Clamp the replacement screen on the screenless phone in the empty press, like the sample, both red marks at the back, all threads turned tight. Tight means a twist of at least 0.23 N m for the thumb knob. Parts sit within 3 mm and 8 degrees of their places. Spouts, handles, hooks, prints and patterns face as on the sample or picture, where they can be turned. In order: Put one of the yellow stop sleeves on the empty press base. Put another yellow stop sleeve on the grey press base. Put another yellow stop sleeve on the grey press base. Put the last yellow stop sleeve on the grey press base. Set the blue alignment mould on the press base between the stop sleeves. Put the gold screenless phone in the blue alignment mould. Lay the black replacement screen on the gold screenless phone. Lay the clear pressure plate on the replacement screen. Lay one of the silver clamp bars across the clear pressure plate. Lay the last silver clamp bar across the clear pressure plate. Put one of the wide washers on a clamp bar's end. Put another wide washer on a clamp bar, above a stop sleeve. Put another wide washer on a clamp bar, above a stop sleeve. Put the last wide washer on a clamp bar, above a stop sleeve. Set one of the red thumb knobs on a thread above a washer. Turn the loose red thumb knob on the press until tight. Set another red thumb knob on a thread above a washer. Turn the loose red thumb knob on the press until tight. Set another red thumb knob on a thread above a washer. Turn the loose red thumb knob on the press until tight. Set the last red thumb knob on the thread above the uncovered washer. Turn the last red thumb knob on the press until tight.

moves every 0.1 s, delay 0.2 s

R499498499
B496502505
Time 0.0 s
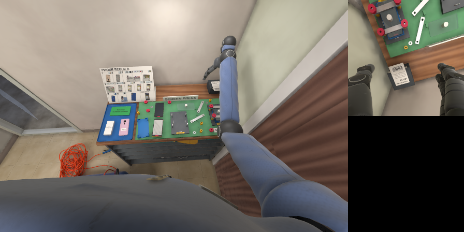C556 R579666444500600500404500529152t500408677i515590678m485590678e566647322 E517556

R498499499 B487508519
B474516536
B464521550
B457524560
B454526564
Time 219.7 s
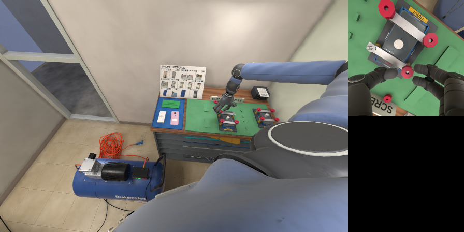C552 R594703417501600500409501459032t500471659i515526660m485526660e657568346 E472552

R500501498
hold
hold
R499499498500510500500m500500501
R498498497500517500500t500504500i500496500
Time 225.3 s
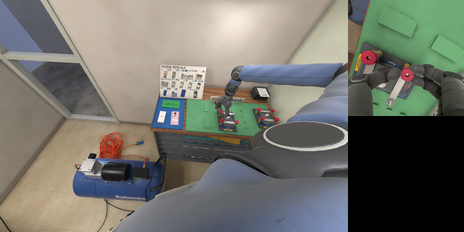C552 R592705416500600500471500596023t500476658i515519659m485524661e658570345 E472552

R500498499t500499500i500503500m500501500
R500497499t500497500i500506500m500502500
R499492498
R499487500500498500500
R499484508500490500500i500501500m500500499
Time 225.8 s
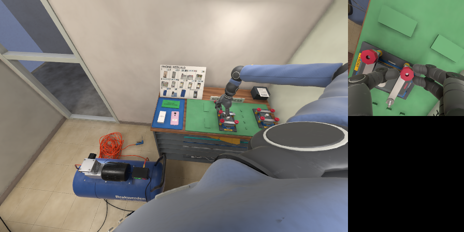C552 R592705416500600500471500596031t500473658i515526659m485527661e658569345 E472552

R500485518500481500500
R500489530500473500500i500499501
R500494540500467500500
R500497545500463499500
R500499546501461499500
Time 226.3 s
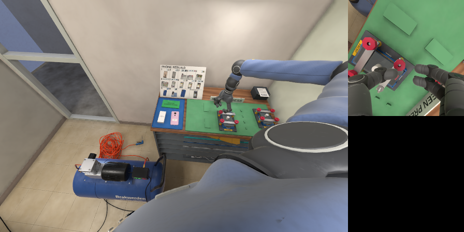C552 R592699426499600500442500582034t500471658i515527660m485527660e654572350 E472552

R501503544501461499500
R501508542501462499500e472515525
R500515534501465499500e472514524
R500522522501469499500
R500520510501478499500
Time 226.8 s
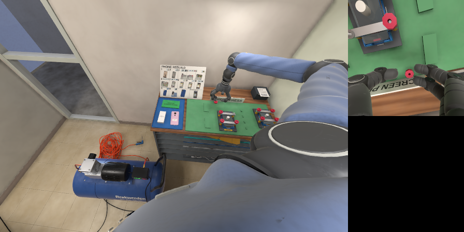C552 R593702450499600499403499524033t500471658i515527660m485527660e641580362 E472552

R500510502501490500500
hold
R500498497501500500500
hold
R499502499501500499500
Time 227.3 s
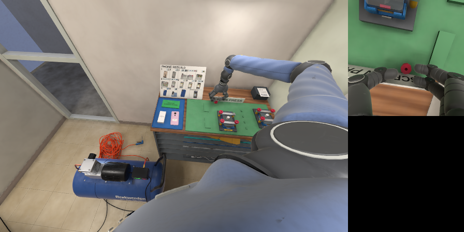C552 R593709455499600499400499498033t500471658i515527660m485527660e638582364 E472552

R500509499
R500514499
R500515499
R499512499
R499507498
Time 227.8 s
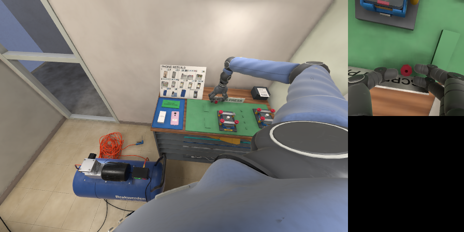C552 R593714455500600500400500498033t500471658i515527660m485527660e636585365 E472552

R500503498
hold
hold
Rt500504500i500496500m500496500
Rt500510500i500495500m500495500
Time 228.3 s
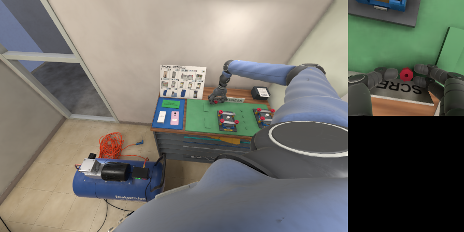C552 R593717455500600500400500498033t500471658i515527660m485527660e635586365 E472552

Ri500495500
Rt500503500i500495500m500495500
Rt500495500i500495500m500500499
Rt500499499i500499499m500498499
Rt500503497i500499498m500497498
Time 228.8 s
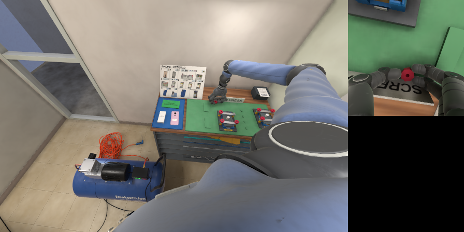C552 R593717455500600500400500498023t500476659i515520660m485524660e635586365 E472552

Rt500506497i500498498m500495498
Rt500503499i500499499m500496499
Rt500504499i500497499m500495498
hold
hold
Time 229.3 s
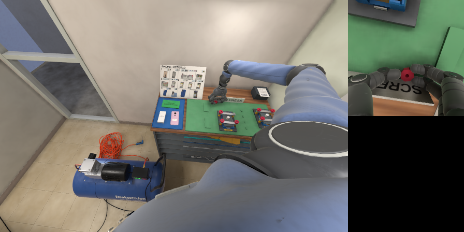C552 R593717455500600500400500498021t500477658i515519659m485523660e635586365 E472552

Rt500503500i500498500m500495499
hold
Rt500503499
R500497499
hold
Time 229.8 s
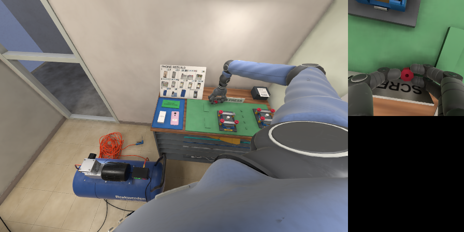C552 R593717455500600500400500498021t500477658i515518659m485522660e635586365 E472552

hold
hold
R499494498501499500500
R499489498500496500500
R500483498500489500500
R500479497500482500500
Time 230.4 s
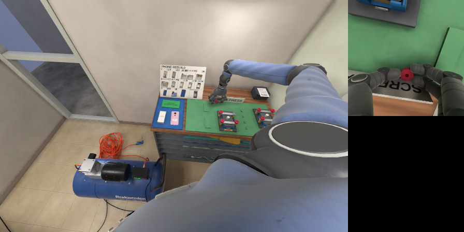C552 R593715455500600501400500496021t500477658i515518659m485522660e636585364 E472552

R502474494500476500500
R504471490500471500500t500504498i500497499m500495498
R509471483500466500500t500505498i500497498m500494498
R511474476500463500500
R515481469500461500500t500506498i500496498m500493498
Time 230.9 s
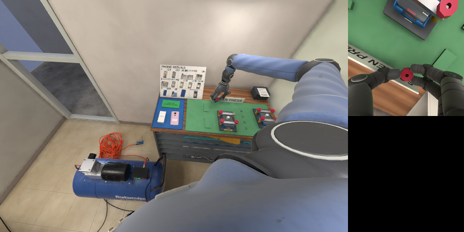C552 R596702451500600501413500450020t500477658i515518659m485522660e643577360 E472552

R518488465499460500500
R518494464499460500500
R518497464500460500500
R519499463500459500500
R519499463499460500500
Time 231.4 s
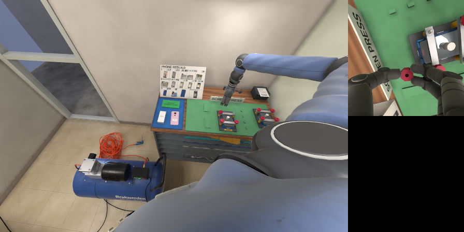C552 R605697433500600501470501405020t500478658i515518659m485522660e656567348 E472552

R518499463499460500500
R518499464500460500500
R516502468500464501500
R513504473500470501500
R507503484499482500500
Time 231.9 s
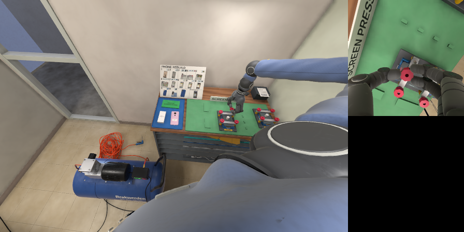C552 R614698415499600500541501409020t500478658i515518659m485522660e665558335 E472552

hold
R499498499500499500500t500504498m500494497
Rt500503499i500497499
hold
R501498499m500495498
